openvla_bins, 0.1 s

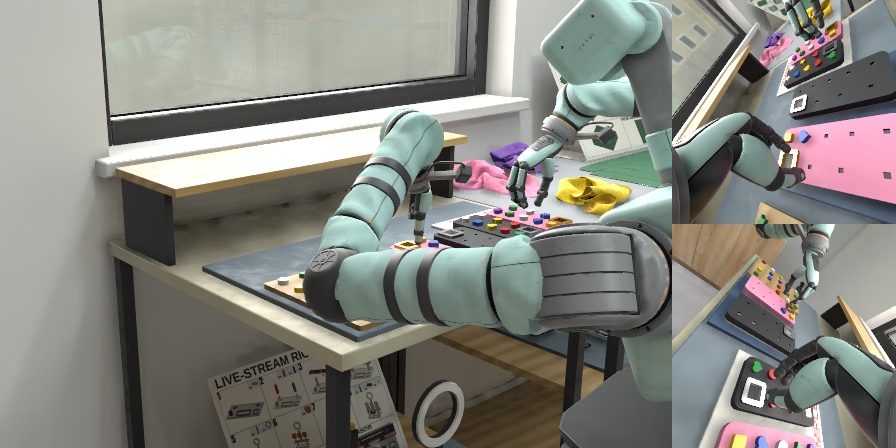R 341 -40 1544, -2 96 27, -95 7 -32, 15, tips 12 25 104, 18 53 105, 3 53 106. L 131 15 1401, 1 95 30, -10 30 -95, 14, tips 13 -21 105, 13 -58 106, 6 -37 55. Base. Camera 479, 0 -96 -28

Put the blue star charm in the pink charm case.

128 128 128 128 128 128 50 128 128 128 128 128 128 128 128 128 114 132 115 127 131 129 51 128 128 128 128 128 128 128 128 129 128 128 128
